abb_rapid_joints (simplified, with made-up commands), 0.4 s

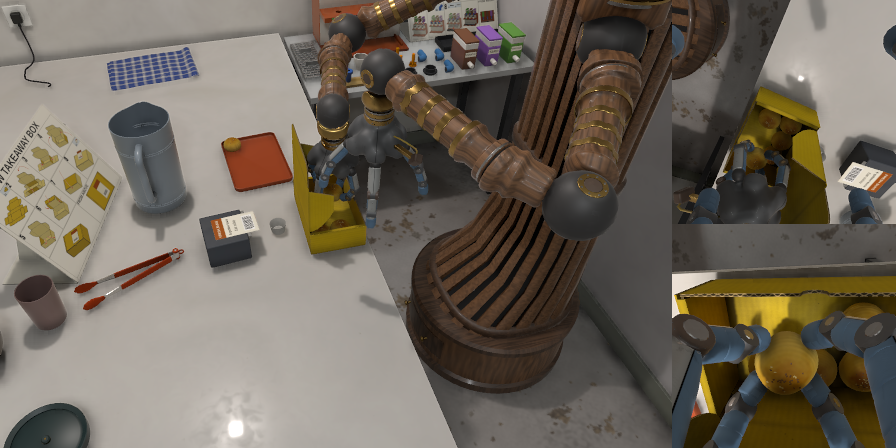R joints 23 62 -91 99 62 -101 33, 598 -6 839, -3 -14 -99, 74 66 -12, 42, tips 0 -29 178, 33 0 179, 0 33 178, -31 0 178. L joints 58 80 -83 124 87 -98 -45, 566 232 1046, 0 -6 -100, 33 94 -5, 195, tips 0 109 179, 110 0 179, 0 -110 179, -110 0 179. Torso joints 348. Base. Camera 876 1126 1836, -18 -70 -69, -97 25 0
T_ROB_R: MoveAbsJ [22.9,62.4,-91.0,98.7,61.9,-101.4,33.3], v10, fine, tool0;
T_ROB_R: g_MoveTo 42.4;
T_ROB_R: Set_thumb [0.0,-29.1,178.5];
T_ROB_R: Set_index [32.8,0.2,178.6];
T_ROB_R: Set_middle [0.0,32.9,178.5];
T_ROB_R: Set_ring [-31.2,-0.2,178.1];
T_ROB_L: MoveAbsJ [58.4,80.4,-83.2,123.8,86.7,-97.9,-44.9], v10, fine, tool0;
T_ROB_L: g_MoveTo 195.4;
T_ROB_L: Set_thumb [0.0,109.5,179.2];
T_ROB_L: Set_index [109.7,0.0,179.1];
T_ROB_L: Set_middle [0.1,-109.6,179.0];
T_ROB_L: Set_ring [-109.7,0.3,179.0];
Set_torso [348.3];
Set_base [0.0,0.0,0.0];

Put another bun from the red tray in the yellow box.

T_ROB_R: MoveAbsJ [19.3,64.8,-96.4,90.8,65.7,-101.5,34.6], v150, fine, tool0;
T_ROB_R: g_MoveTo 40.6;
T_ROB_R: Set_thumb [0.0,-28.5,178.3];
T_ROB_R: Set_index [32.0,0.1,177.8];
T_ROB_R: Set_middle [-0.1,32.1,178.0];
T_ROB_R: Set_ring [-30.0,-0.2,178.4];
T_ROB_L: MoveAbsJ [58.3,80.4,-83.2,123.9,86.8,-97.9,-44.8], v10, fine, tool0;
T_ROB_L: Set_thumb [0.0,109.4,179.3];
T_ROB_L: Set_index [109.6,0.0,179.2];
T_ROB_L: Set_middle [0.1,-109.5,179.1];
T_ROB_L: Set_ring [-109.6,0.3,179.0];
